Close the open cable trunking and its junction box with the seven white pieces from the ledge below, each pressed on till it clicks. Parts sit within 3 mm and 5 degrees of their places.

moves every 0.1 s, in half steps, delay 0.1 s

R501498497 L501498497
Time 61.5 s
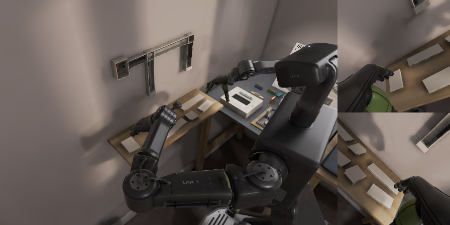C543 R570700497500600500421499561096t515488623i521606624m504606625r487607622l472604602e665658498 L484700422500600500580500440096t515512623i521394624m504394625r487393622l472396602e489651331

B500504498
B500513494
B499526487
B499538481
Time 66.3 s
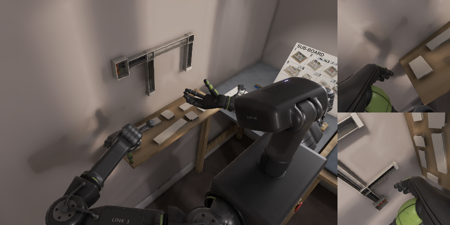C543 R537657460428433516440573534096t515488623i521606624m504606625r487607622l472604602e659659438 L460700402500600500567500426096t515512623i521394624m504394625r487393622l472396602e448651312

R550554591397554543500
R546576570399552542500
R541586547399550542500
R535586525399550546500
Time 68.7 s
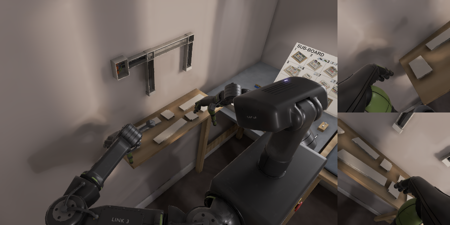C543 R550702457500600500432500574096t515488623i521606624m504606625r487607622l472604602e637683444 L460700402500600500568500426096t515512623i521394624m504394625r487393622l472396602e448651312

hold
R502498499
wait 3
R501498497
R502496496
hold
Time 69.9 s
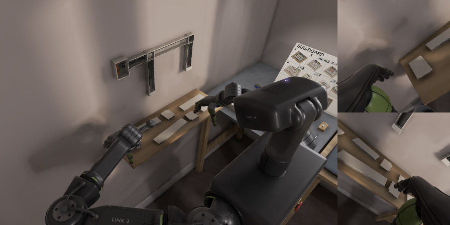C543 R550701457500600500433500574096t515488623i521606624m504606625r487607622l472604602e637683444 L460700402500600500568500426096t515512623i521394624m504394625r487393622l472396602e448651312

R469502496t500512501i500488501m500488500r500488500l500491505 L502496480
R442504494500496500500t500514501i500487500m500488500r500488500l501491504 L501494468
R420504493500494500500t500512500i500489500m500488500r500488500l501490504 L501492457
R401504493500494500500t500507500i500499500m500493500r500493500 L502492442
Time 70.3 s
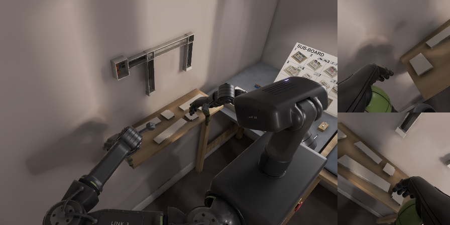C543 R541702456500600500431500573076t515502625i521591625m504593625r488594622l472594607e629686445 L460699397500600500567501426096t515512623i521394624m504394625r487393622l472396602e448651308

R396504492501494502500t500512500i500494500r500493500l500494501 L504492431
R398514491501494502500t500504500m500496500l500496500 L504490427
R409524491501494502500m500495500r500497500 L505490429
R430536494501494502500t500510499i500495500 L505490440
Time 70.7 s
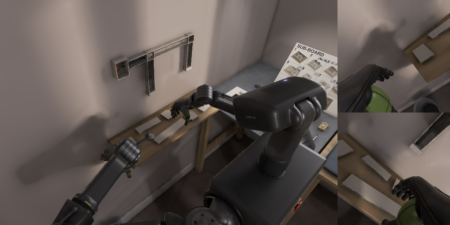C543 R518705455500600499428501570059t515511625i521585625m504586625r488585622l473586609e607690446 L460698383500600501568501426096t515512623i521394624m504394625r487393622l472396602e448650295

R454540498501496502500t501525496i500488499m500494499r500499500 L505492452
R478534499t500497500i500501500m500499500 L505494466
R493522500501498502500i500504500m500501500 L505496478
R500510500
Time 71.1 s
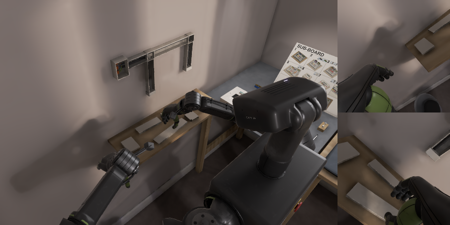C543 R509713455500600500426500568045t515521624i521580625m504582625r488584622l473586609e599693444 L461697373500600501568501426096t515512623i521394624m504394625r487393622l472396602e450650283

hold
hold
L502498499
hold
hold
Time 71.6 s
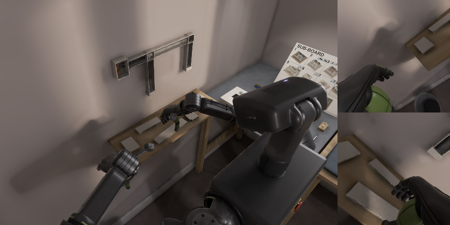C543 R509714455500600500426500567058t515510624i521583625m504583625r488584622l473586609e599694443 L461697373500600500567500426096t515512623i521394624m504394625r487393622l472396602e451650282

R503498501 L503496498
L503494498
hold
hold
hold
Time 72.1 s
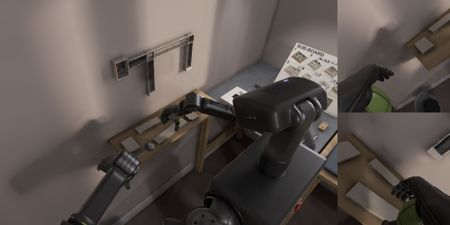C543 R509714455500600500426500567058t515510624i521583625m504583625r488584622l473586609e599694443 L461696372500600500567500426096t515512623i521394624m504394625r487393622l472396602e451650282

R504506500
R506514499
R506524499
R506528499
R504526500
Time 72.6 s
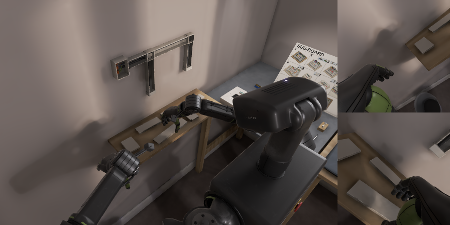C543 R510717455500600500426500567058t515510624i521583625m504583625r488584622l473586609e600695443 L461696372500600500568500426096t515512623i521394624m504394625r487393622l472396602e451650282

R503520498
R502512499
R503506501
hold
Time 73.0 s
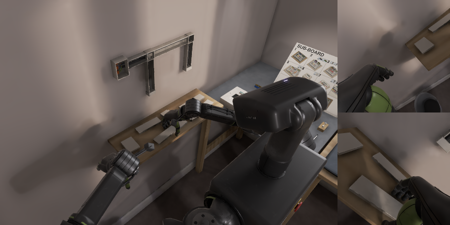C543 R510722455500600500426500567058t515510624i521583625m504583625r488584622l473586609e602697441 L461696372500600500568500426096t515512623i521394624m504394625r487393622l472396602e451650282

hold
hold
Rt500513500i500488500m500488500r500488500l500487500
hold
Rt500512500i500488500m500488500r500488500l500488500
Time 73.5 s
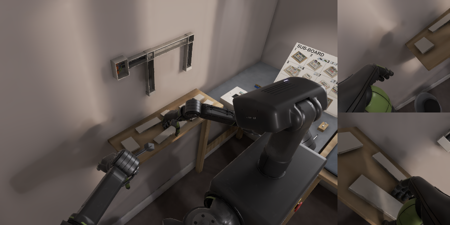C543 R510722455500600500426500567053t515512625i521580625m504581625r488581622l472583609e602697441 L461696372500600500568500426096t515512623i521394624m504394625r487393622l472396602e451650282

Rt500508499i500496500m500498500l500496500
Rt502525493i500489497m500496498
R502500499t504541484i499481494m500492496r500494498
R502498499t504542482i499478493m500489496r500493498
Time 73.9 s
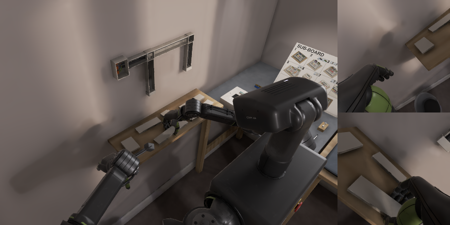C543 R510722455500600500426500567037t516521624i521572625m504572625r487571622l472572609e602697441 L461696372500600500567500426096t515512623i521394624m504394625r487393622l472396602e451650282

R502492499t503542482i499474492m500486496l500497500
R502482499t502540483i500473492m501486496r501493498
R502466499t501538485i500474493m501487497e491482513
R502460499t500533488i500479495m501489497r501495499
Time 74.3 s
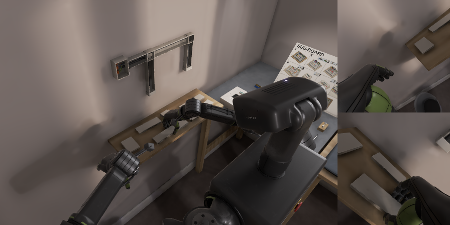C543 R510721455500600500426500567035t517523624i520573625m503572625r487571622l472570609e602697442 L461696372500600500567500426096t515512623i521394624m504394625r487393622l472396602e451650282

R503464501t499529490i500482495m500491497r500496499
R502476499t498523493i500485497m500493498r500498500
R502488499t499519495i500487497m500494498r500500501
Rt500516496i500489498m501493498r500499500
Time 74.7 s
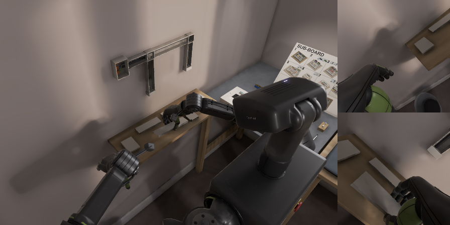C543 R510714455500600500426500567035t515523624i521573626m504573625r488568621l472569609e600693444 L461696372500600500567500426096t515512623i521394624m504394625r487393622l472396602e451650282

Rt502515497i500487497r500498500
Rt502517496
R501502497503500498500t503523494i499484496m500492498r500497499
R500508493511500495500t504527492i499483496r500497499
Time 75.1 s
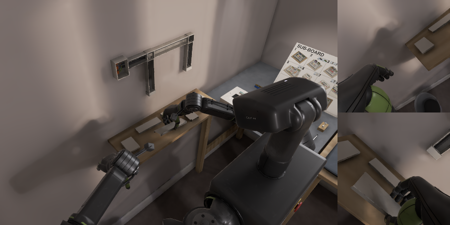C543 R510714455500600500426500567035t513522624i522573625m504572625r488566621l472569609e600693444 L461696372500600500568500426096t515512623i521394624m504394625r487393622l472396602e451650282

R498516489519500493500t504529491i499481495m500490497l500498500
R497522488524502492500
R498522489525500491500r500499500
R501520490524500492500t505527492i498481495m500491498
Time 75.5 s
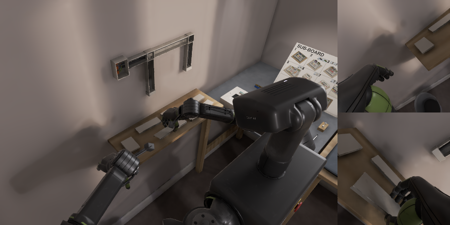C543 R510717454505599512426495567034t513523624i522573626m504571625r488563620l472567609e598694443 L461696372500600500568500426096t515512623i521394624m504394625r487393622l472396602e451650282

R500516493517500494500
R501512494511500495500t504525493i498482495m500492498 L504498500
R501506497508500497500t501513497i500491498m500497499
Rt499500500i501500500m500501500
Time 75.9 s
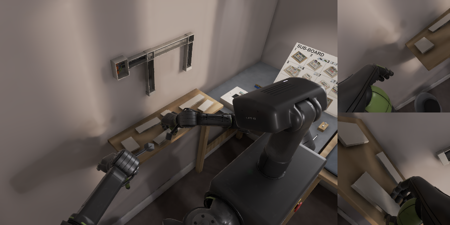C543 R509721453510596526426490566034t515522624i521573626m504570625r488563620l472567609e595696441 L461696372500600500568500426096t515512623i521394624m504394625r487393622l472396602e451650282

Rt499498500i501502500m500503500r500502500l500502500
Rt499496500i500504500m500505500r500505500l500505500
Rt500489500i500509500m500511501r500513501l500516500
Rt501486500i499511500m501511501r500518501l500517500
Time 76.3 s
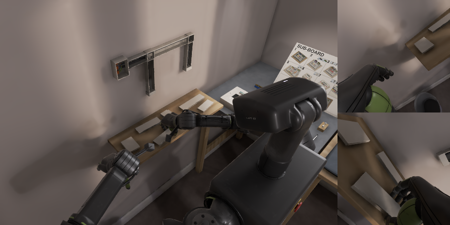C543 R509721453511596528426489566039t514520624i522576626m503573625r488565620l472569609e595696441 L461696372500600500568500426096t515512623i521394624m504394625r487393622l472396602e451650282

Rt502487500i499505500m501507500
R504500500t502490500r500508500
Rt502494500r500503500
Rt501499500
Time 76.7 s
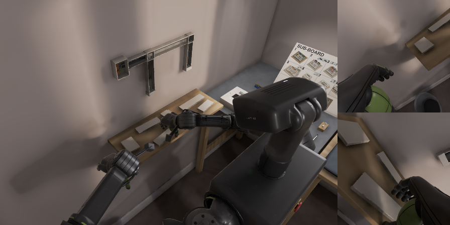C543 R509721453511596527426490566062t514507624i521584626m504583625r488582621l472586609e595696441 L461696372500600500567500426096t515512623i521394624m504394625r487393622l472396602e451650282

R503498501495500503500t500504500
R504498502484498505500t500505500
R504500507476496508500t500505500
R505502508471496511500
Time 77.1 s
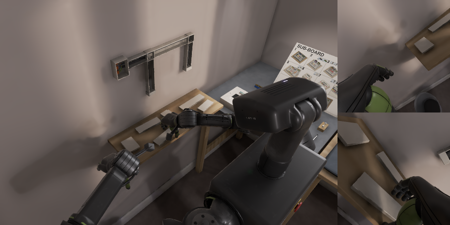C543 R509722453509597522425492566061t515508624i521584626m504583625r488583621l472586609e596696441 L461696372500600500567500426096t515512623i521394624m504394625r487393622l472396602e451650282

R505502508471498511500
R504502507475498509500
R503504505483498506500t500503500
R503506501t500502500
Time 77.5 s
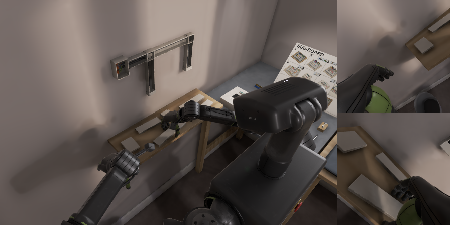C543 R510722454501600503424499565059t515509624i521584626m504583625r488583621l472586609e601696442 L461696372500600500568500426096t515512623i521394624m504394625r487393622l472396602e451650282

R503508498t499500500
Rt500499500
hold
hold
